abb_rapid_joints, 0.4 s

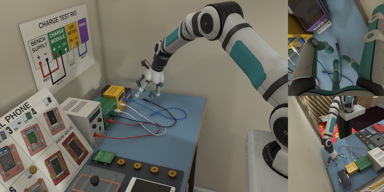R joints 47 55 67 23 45 116, 630 -493 48, 35 2 -94, -94 -3 -35, 30, tips 0 -23 133, 111 -36 130, 14 19 133, -14 19 133, -113 -37 129. Torso joints 647. Base. Camera 272 520 647, 30 -81 -50, -94 -33 -4
MoveAbsJ [47.4,55.5,67.5,23.5,45.0,115.9], vmax, fine, tool0;
g_MoveTo 30.3;
Set_thumb [0.0,-22.9,132.7];
Set_index [111.5,-36.4,130.5];
Set_middle [13.5,18.8,132.7];
Set_ring [-13.8,18.9,132.8];
Set_little [-112.6,-36.6,129.4];
Set_torso [647.2];
Set_base [0.0,0.0,0.0];

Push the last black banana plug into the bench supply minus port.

MoveAbsJ [46.4,56.8,68.5,22.3,40.5,123.6], vmax, fine, tool0;
g_MoveTo 30.8;
Set_thumb [0.0,-23.6,131.8];
Set_index [113.3,-36.7,128.7];
Set_middle [13.6,19.2,132.6];
Set_ring [-14.1,19.3,132.8];
Set_little [-112.9,-36.7,129.3];
Set_base [0.2,0.0,0.0];
